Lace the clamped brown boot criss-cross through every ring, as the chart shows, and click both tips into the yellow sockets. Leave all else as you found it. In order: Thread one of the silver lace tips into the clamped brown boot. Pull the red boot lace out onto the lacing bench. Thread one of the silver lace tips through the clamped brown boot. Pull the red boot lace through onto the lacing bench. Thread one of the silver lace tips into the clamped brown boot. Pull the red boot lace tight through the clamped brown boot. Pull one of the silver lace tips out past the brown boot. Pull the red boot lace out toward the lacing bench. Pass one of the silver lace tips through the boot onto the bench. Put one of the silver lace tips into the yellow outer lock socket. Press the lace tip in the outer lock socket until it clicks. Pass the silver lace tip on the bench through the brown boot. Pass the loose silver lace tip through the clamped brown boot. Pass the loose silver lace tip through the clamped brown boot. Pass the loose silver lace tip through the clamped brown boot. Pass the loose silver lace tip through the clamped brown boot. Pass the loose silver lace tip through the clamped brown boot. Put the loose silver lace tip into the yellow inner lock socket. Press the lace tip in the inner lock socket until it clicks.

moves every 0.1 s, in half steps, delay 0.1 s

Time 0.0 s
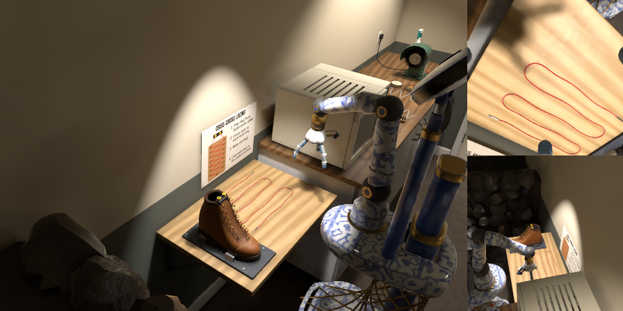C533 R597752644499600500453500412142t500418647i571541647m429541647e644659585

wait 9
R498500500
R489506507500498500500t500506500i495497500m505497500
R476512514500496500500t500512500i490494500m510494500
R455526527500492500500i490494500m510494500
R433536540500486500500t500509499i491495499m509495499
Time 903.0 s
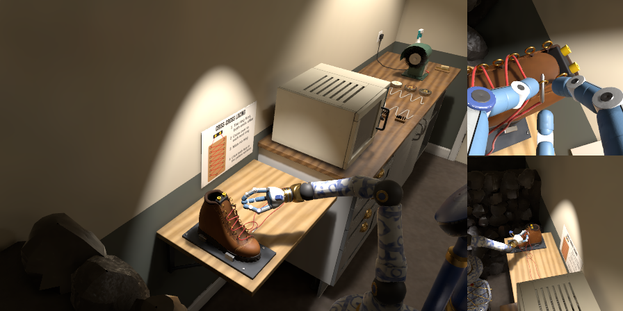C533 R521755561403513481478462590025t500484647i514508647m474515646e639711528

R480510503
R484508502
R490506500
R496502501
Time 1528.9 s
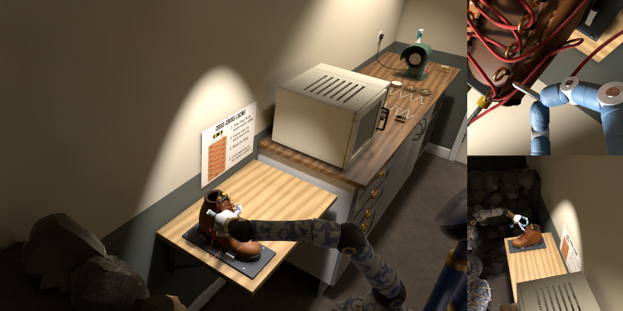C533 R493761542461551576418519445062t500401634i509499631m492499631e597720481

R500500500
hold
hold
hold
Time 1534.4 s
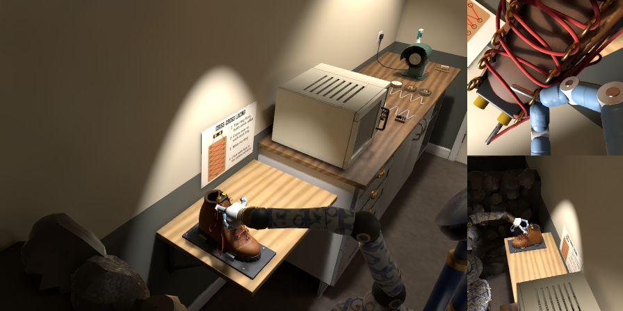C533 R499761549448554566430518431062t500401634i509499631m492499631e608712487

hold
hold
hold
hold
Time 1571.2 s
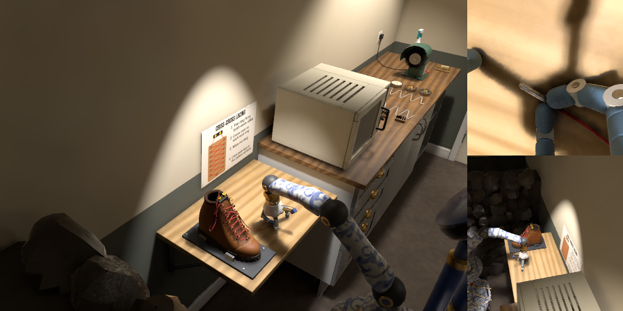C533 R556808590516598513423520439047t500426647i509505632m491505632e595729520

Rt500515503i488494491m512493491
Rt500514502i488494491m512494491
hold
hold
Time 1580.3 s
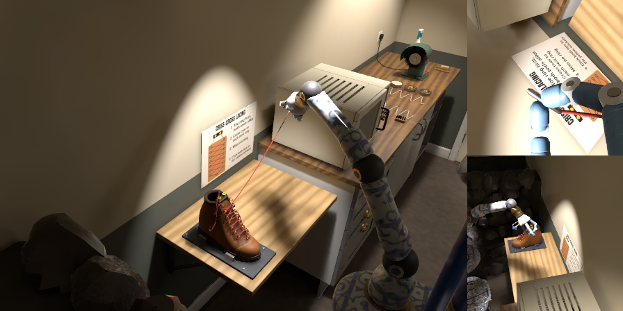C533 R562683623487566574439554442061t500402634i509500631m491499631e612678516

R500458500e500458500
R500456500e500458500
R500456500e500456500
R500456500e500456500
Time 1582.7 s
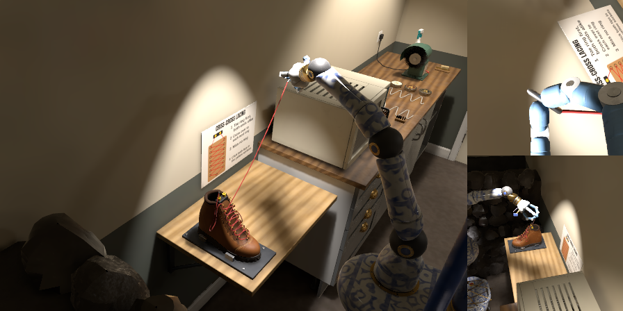C533 R556649623473546585446566447061t500402634i509500631m491499631e617651510

R464424502546480504500
R464426502548482503500
R466424502548484503500
R468428503546488504500
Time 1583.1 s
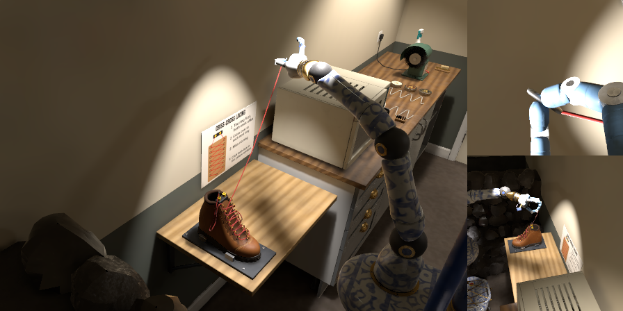C533 R548632623460516590451579464061t500402634i509500631m491499631e619649506

R468436503544490502500
R474452502533492502500
R484468502523496501500
R494484501
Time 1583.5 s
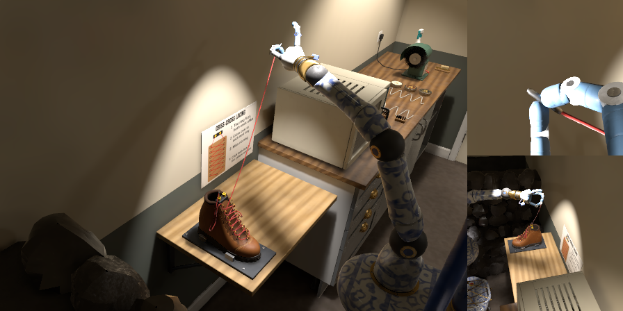C533 R542620624454492588451585483061t500402634i509500631m491499631e616650505

R498494500504500501500
hold
hold
hold
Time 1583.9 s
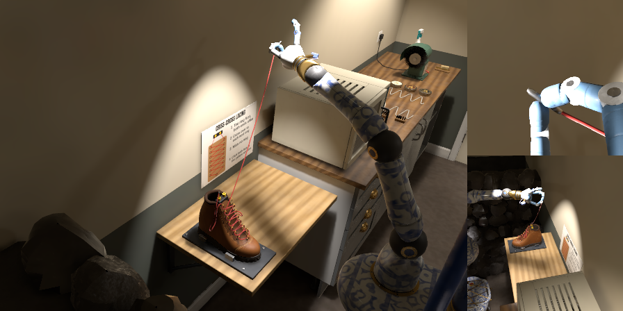C533 R542618624454489588451586485061t500402634i509500631m491499631e614650505

hold
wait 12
R500496502
R503492503
R505490505
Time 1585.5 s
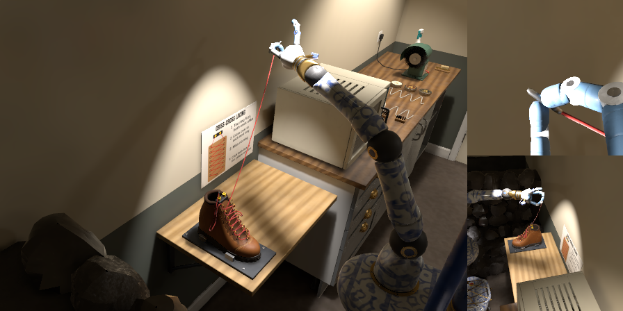C533 R542618624454489588451586485061t500402634i509500631m491499631e614650505

R505488505
R503488505
R502490508
R504490507
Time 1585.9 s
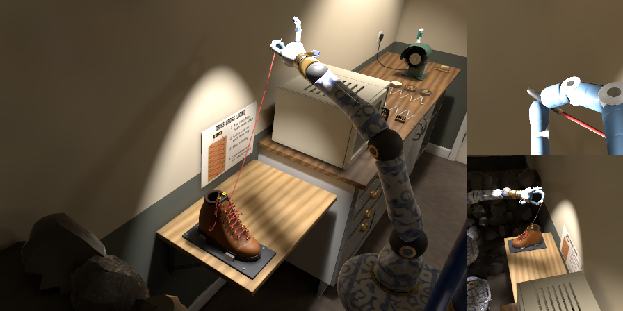C533 R543616625454489588451586485061t500402634i509500631m491499631e615650507

R503490505
R503488505
R503490505
R504490507
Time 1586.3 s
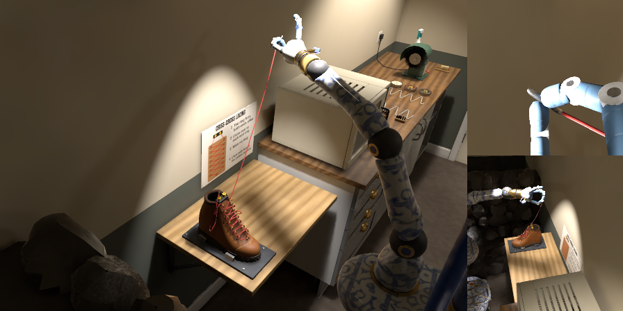C533 R543614626454489588451586486061t500402634i509500631m491499631e616651510

R503490505
R503490505
R503490505
R503488505
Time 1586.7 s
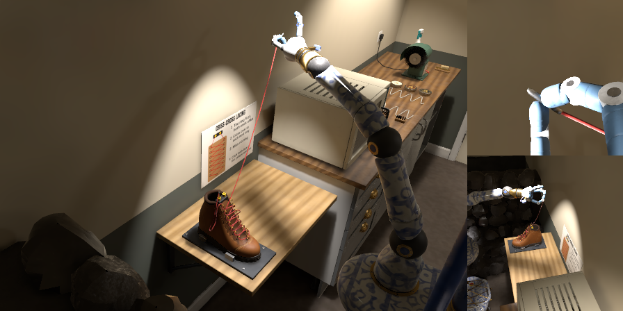C533 R544612627454489588451586486061t500402634i509500631m491499631e616651512

R503488505
R503492505
R503494503
R503492503
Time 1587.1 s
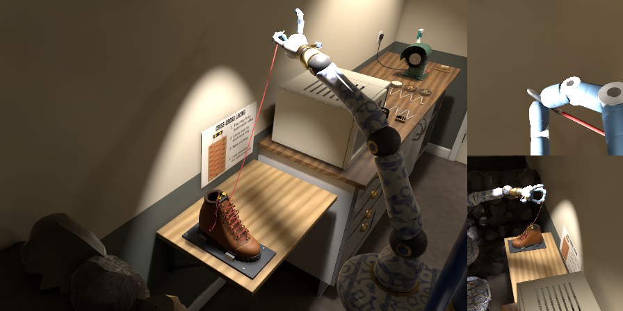C533 R544610628454489588451586485061t500402634i509500631m491499631e617652514

R500492502
R501494504
R503494503
R503492503
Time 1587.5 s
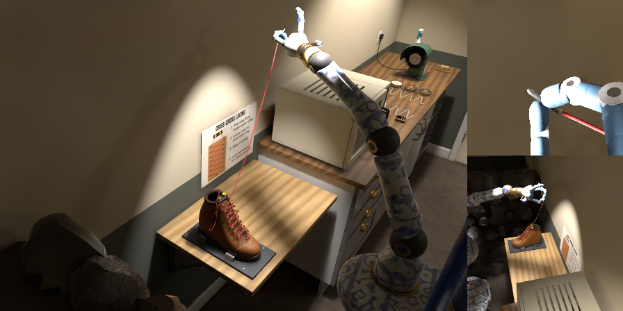C533 R545609629454489588451586486061t500402634i509500631m491499631e617653516

R500492502
R503494503
R503494503
R503494503
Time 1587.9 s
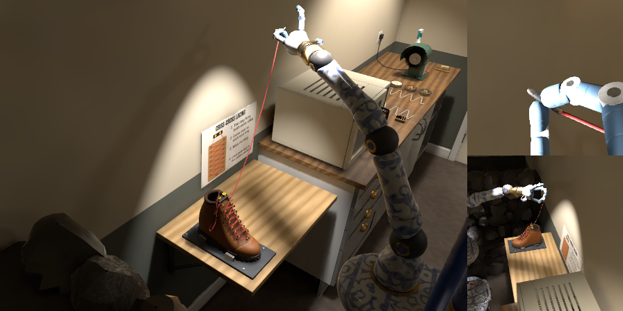C533 R545607630454488588451586486061t500402634i509500631m491499631e617653517

R501494504
R501494504
R500494502
R502492501
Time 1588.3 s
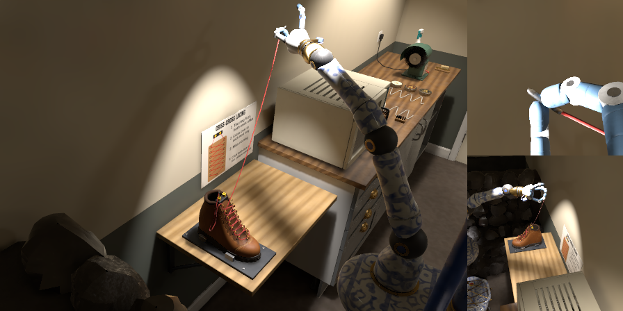C533 R545606630454489588451586486061t500402634i509500631m491499631e616654519

R503492503
R503492503
R501494504
R500496502
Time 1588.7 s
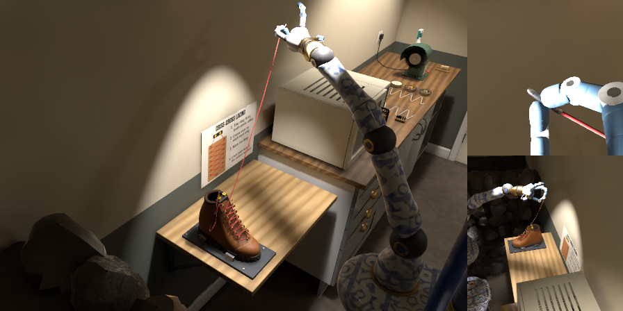C533 R546605631454488588451586486061t500402634i509500631m491499631e616655521

hold
hold
hold
hold
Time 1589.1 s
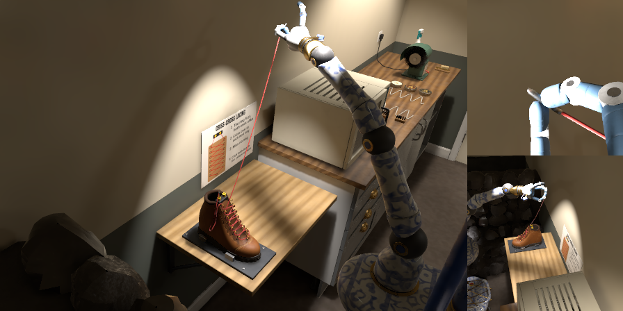C533 R546604631454488588451586486061t500402634i509500631m491499631e616655522

hold
hold
hold
hold
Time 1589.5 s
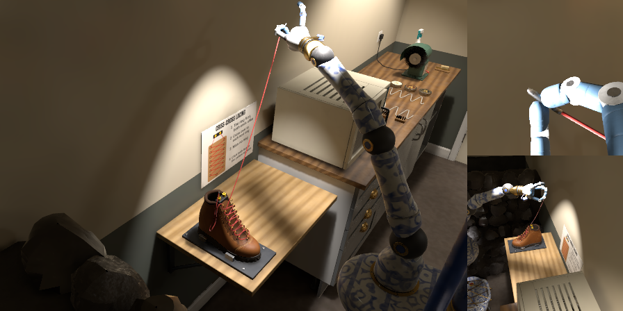C533 R546604631454488588451586486061t500402634i509500631m491499631e616655522

hold
hold
hold
hold
